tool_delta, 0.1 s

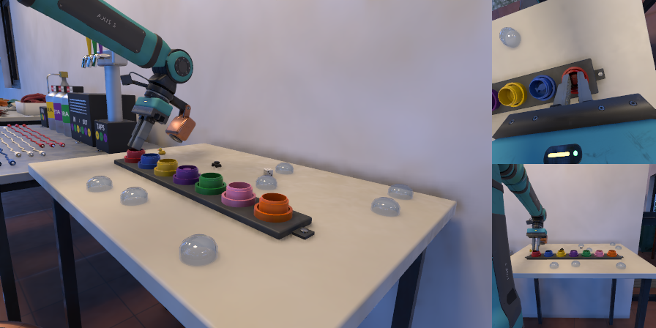R -273 136 742, -36 87 -33, -69 0 73, 14. Camera 191, 1 23 97, 100 -4 0

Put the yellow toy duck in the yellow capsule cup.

R502500497500499500528
